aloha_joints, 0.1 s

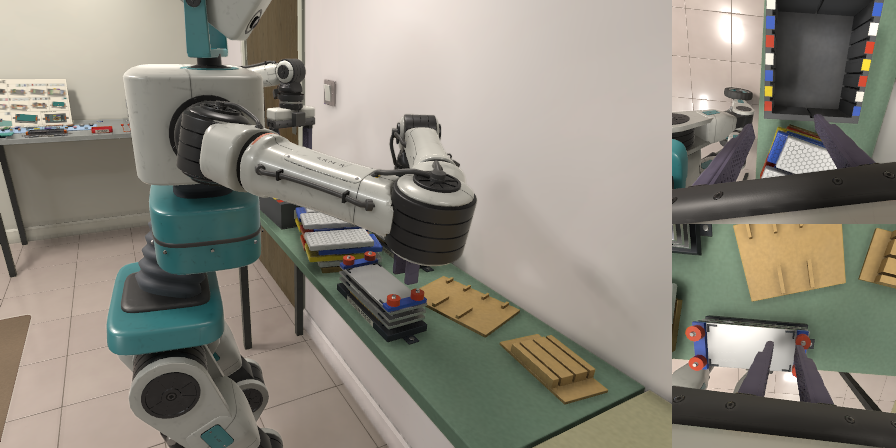R joints 78 53 -76 122 -94 97 64, 380 -211 109, 0 0 -100, 6 -100 0, 32. L joints 92 85 -77 134 101 -101 -19, 300 335 176, 0 0 -100, 94 35 0, 91. Torso joints 346. Base. Camera 1 -863 500, 32 87 -37, 94 -33 2
[1.601, 1.478, -1.341, 2.339, 1.754, -1.759, -0.333, 0.71, 1.353, 0.929, -1.328, 2.127, -1.647, 1.697, 1.121, 0.25, 0.346, 0.000, 0.000, 0.000]

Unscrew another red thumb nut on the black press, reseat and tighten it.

[1.602, 1.478, -1.341, 2.339, 1.754, -1.759, -0.333, 0.71, 1.359, 0.868, -1.334, 2.154, -1.646, 1.707, 0.711, 0.25, 0.346, 0.000, 0.000, 0.000]
